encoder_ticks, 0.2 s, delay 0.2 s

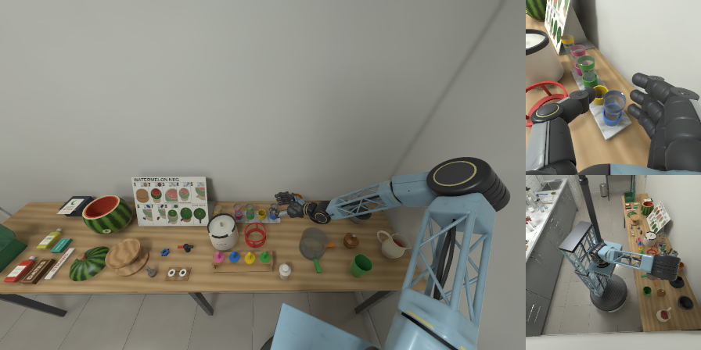R joints 19 63 43 117 106 27 -95, 646 403 141, 19 89 -42, 98 -20 2, 57, tips 0 -41 175, 30 39 178, 0 39 178, -30 38 178. Torso joints 574. Base. Head 22 41. Camera 18 235 934, 70 28 -66, 37 -93 0
2265,2760,2538,3377,3250,2353,970,57,0,-41,175,30,39,178,0,39,178,-30,38,178,574,0,0,2048,2297,2518

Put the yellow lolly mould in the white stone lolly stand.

2163,2646,2462,3323,2910,2360,1348,58,0,-42,175,30,39,178,0,39,178,-30,38,178,573,0,0,2048,2296,2518
